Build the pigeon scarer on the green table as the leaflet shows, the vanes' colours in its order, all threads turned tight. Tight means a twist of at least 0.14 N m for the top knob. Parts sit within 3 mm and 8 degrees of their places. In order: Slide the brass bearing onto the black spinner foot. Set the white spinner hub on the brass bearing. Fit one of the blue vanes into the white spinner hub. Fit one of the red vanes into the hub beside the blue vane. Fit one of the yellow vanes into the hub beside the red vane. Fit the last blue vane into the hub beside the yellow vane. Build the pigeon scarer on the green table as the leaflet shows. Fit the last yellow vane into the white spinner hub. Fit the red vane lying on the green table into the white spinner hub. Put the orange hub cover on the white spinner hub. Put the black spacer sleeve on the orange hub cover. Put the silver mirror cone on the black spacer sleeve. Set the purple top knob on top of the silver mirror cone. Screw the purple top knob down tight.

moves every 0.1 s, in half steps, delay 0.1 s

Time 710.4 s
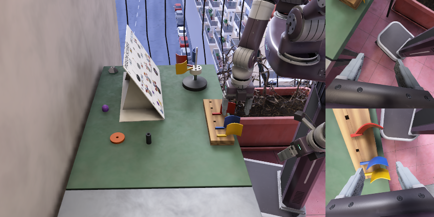C537 R571670465500600500600500502075e595556498 L610677419483587546594500535073e619557396

R486544495
R489554497
R494548500
R499530502
R501510504
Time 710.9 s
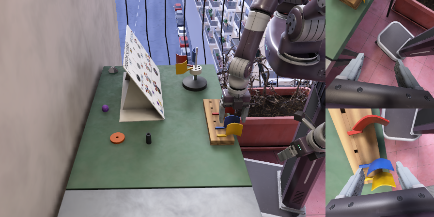C537 R569680464501600501600499502075e592567496 L610677419483587546594500535073e619557397

hold
hold
R501498502500500500483
hold
hold
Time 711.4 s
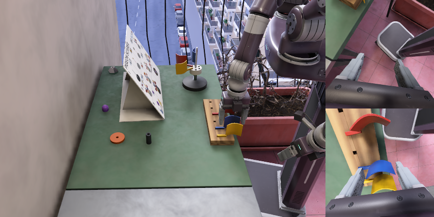C537 R569681464500600500600500502059e593567496 L610677419483587546594500535073e619557396

R501498502498500501496
hold
hold
R499496502
R499482502
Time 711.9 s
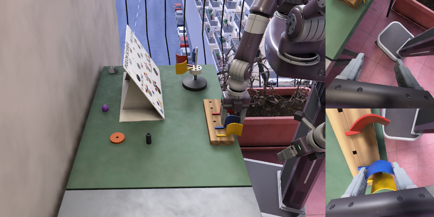C537 R569681464500600500600500502060e593566497 L610677419483587546594500535073e619557397

R499464502
R498452509502504499500
R494444518502508499500
R483442544500520500500
R472442574500532500500
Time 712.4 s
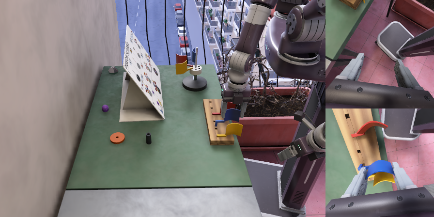C537 R568670466500600500600500498060e593555501 L610677419483587546594500535073e619557396

R464448597500546500500
R459456608502554499500
R456464613502562499500
R454470616502568499500
R455476618502576499500
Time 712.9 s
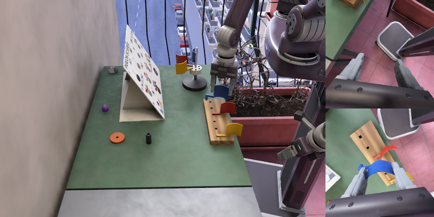C537 R557658491500600499589500454060e587542518 L610677419483587546594500535073e619557396

R455480618502582499500
R455486618502588499500
R455492618502590499500
R457498611502586499500
R461500602502576499500
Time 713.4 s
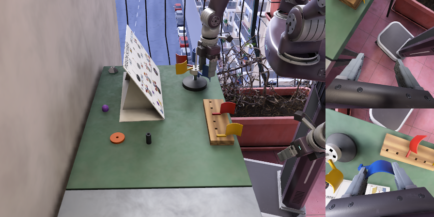C537 R546655521500600499534499406060e580539537 L610677419483587546594500535073e619557396

R469502579502558501500
R479504553502538501500
R489502528501520502500
R497500511500506500500
hold
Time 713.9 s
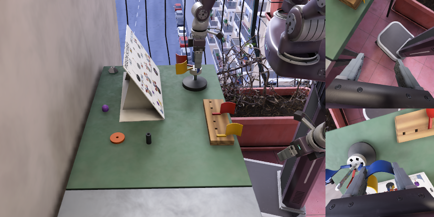C537 R539655536499600499496499400060e577539544 L610677419483587546594500535073e619557396

hold
hold
hold
R502500501
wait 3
R501506502499500496500
R499512502498498492500
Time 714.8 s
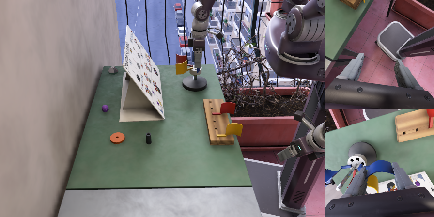C537 R540656536501600499497499400060e576540544 L610677419483587546594500535073e619557396

R499516502
R499514502499500498500
R501514502
R502516501
R502520501
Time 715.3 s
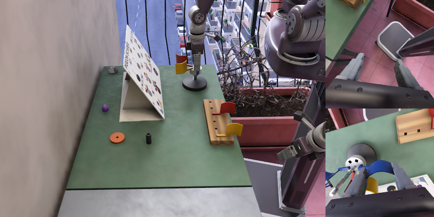C537 R539660536504600499497499400060e574544544 L610677419483587546594500535073e619557396

R502520501
R502514501
hold
hold
hold
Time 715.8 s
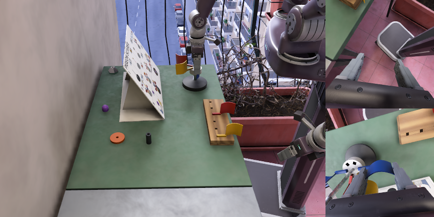C537 R540663536504600499497499400060e573546544 L610677419483587546594500535073e619557396

hold
R501498502500500500515
hold
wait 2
R502496501
R502474501
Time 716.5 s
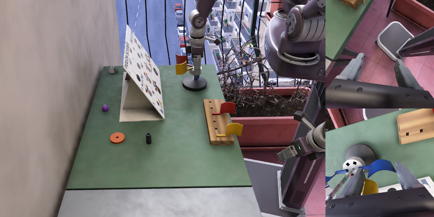C537 R539663536504600499497499400075e573546544 L610677419483587546594500535073e619557396

R502452499500502500500
R510446489500510500500
R520454474500522500500
R537476445500548500500
R551498418500570500500
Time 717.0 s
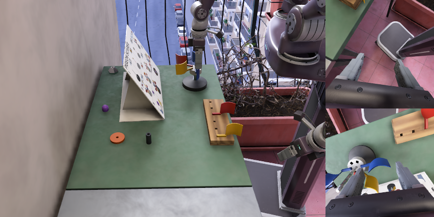C537 R542652532503600499485499401075e579537541 L610677419483587546594500535073e619557396

R563520402502586501500
R567532395502592501500
R569542395501596502500
R568548397501596502500
R563552404501594502500
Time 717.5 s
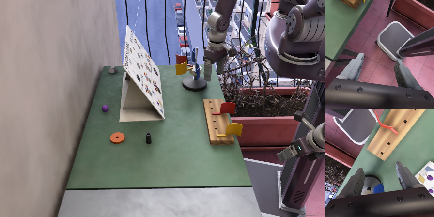C537 R558659506500600499420500441075e586541521 L610677419483587546594500535073e619557396

R557550410501586502500
R545540430500568500500
R531526454500546500500
R515514477498524501500
hold
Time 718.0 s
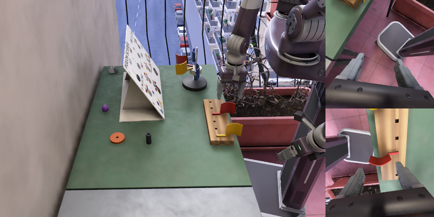C537 R570669488499600501400499497075e591549508 L610677419483587546594500535073e619557397

hold
hold
hold
hold
hold
hold
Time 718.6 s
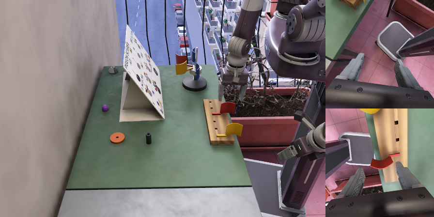C537 R570670487499600500400499498075e591549508 L610677419483587546594500535073e619557396

hold
R493522496499500498500
R489544490499502498500
R492552494
R498546499
R501530502
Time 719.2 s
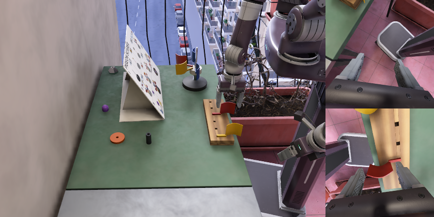C537 R569679486500600501400500499075e588558506 L610677419483587546594500535073e619557396

hold
hold
hold
R501498502500500500483
hold
hold
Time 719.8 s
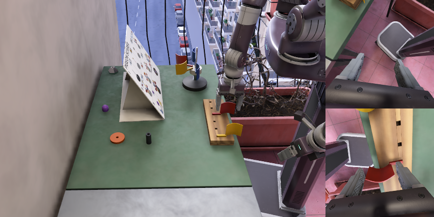C537 R569681486500600500400500499060e588559506 L610677419483587546594500535073e619557396

R499500502500500500496
hold
hold
R501488502
R501470502
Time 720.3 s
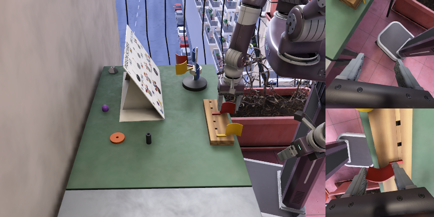C537 R569680486500600500400500499060e588559506 L610677419483587546594500535073e619557396

R500452508
R497444519500502500500
R495442549500508500500
R490446586501514498500
R487450615503522497500
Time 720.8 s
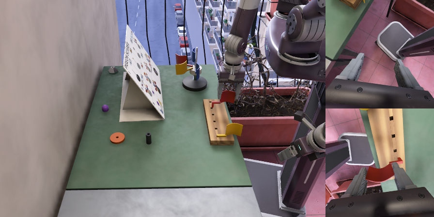C537 R567667495500600500400500504060e588545514 L610677419483587546594500535073e619557396

R487454630503528495500
R490454633503534497500
R492454633503542497500
R483462629504546499500
R469478624502544501500
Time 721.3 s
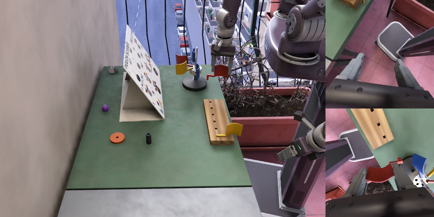C537 R564655528502600500407502536060e586533537 L610677419483587546594500535073e619557396

R464494605503536503500
R467504577503524503500
R479506545503512503500
R491504521
R498500507
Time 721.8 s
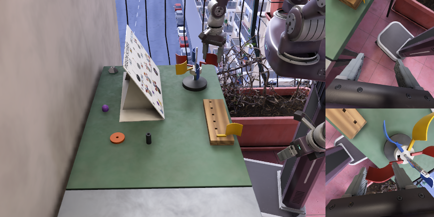C537 R557655545500600501415500553060e583533548 L610677419483587546594500535073e619557396

hold
hold
R494504500500500494500
R491508496501498487500
R493512496
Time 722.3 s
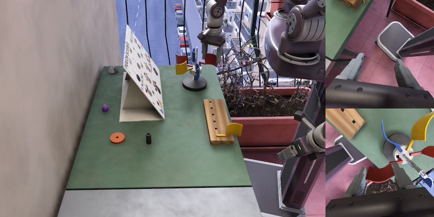C537 R556656544504600501415503552059e581535548 L610677419483587546594500535073e619557396

R498514499
R501514502
R503516503
R503522503
R503530503
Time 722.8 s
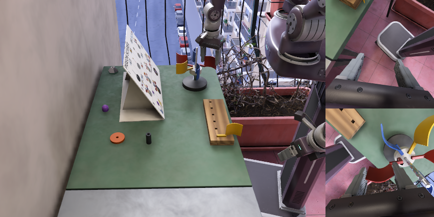C537 R556659544504600502415502552061e579538547 L610677419482587546594500535073e619557396

R501526504
hold
hold
hold
R497510505497500497511
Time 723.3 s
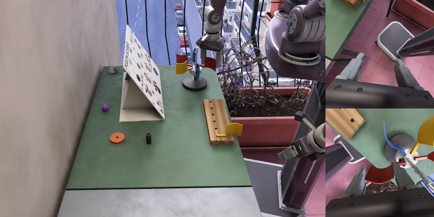C537 R556661544504600502415502552063e579539547 L610677419482587546594500535073e619557396

hold
hold
hold
R496494501
R497476503
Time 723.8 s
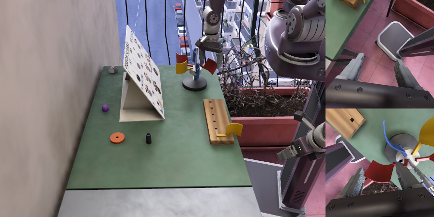C537 R556662544506600501415505552074e578540548 L610677419483587546594500535073e619557396

R498458501
R502452491
R506460476
R510476445500496500500
R515492417500494500500
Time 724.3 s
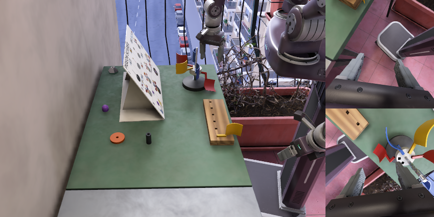C537 R557653539505600501414504551074e583533545 L610677419483587546594500535073e619557396

R518504396500492500500
R521512385500492500500
R522520380498490501500
R521524378498488501500
R519526379498484501500
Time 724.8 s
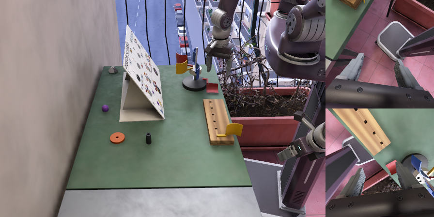C537 R562656509505600503410503544074e587537525 L610677419483587546594500535073e619557396

R519528379497480503500
R520530381497472503500
R518530381495460503500
R520532381495454503500
R518530381495456503500
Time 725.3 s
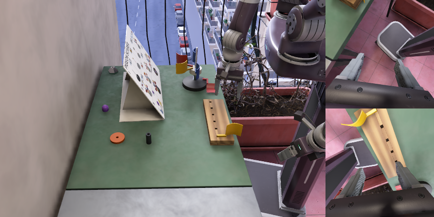C537 R567664478501600502401501517074e592548506 L610677419483587546594500535073e619557397

R517528388495466503500
R517526400497478503500
R514520422496488501500
R508512446496494501500
R503506474
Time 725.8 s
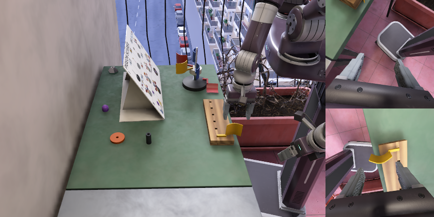C537 R571669454499600501400499498074e597561494 L610677419483587546594500535073e619557397

hold
hold
hold
R493520496
R487542491499500498500
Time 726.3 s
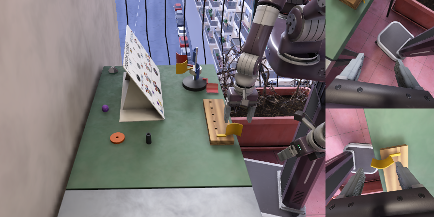C537 R570671453499600500400499498074e597563493 L610677419483587546594500535073e619557397

R488554493
R494550500
R499532502498502501500
hold
hold
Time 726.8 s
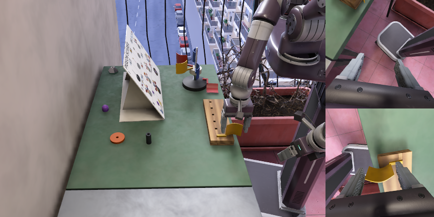C537 R569681452500600500400500499074e595572492 L610677419483587546594500535073e619557397

hold
R501498502500500500483
hold
hold
hold
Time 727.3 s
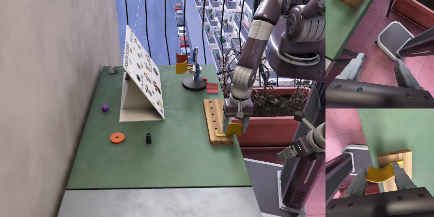C537 R569681452500600500400500499060e595572492 L610677419483587546594500535073e619557397

R501496502
R501480502500500500496
R499462504
R497452513500498500500
R493450529
R484450558500496500500
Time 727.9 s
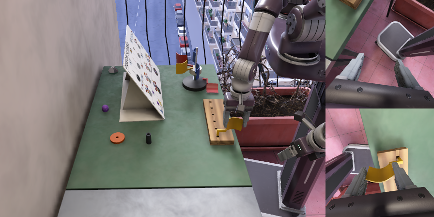C537 R568672454500600500400500498060e595564494 L610677419483587546594500535073e619557397

R476450587500494500500
R472452611502492499500
R472454621502490499500
R473454623502490499500
R475454625502490499500
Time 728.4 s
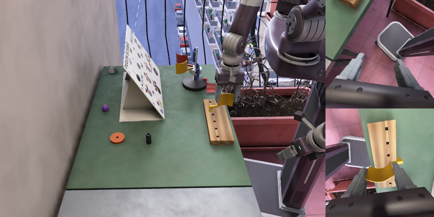C537 R561660481499600499400499491060e590545510 L610677419483587546594500535073e619557396

R477452624502488499500
R479450624502488499500
R483448623502486499500
R487446622504486499500
R491444622504484499500
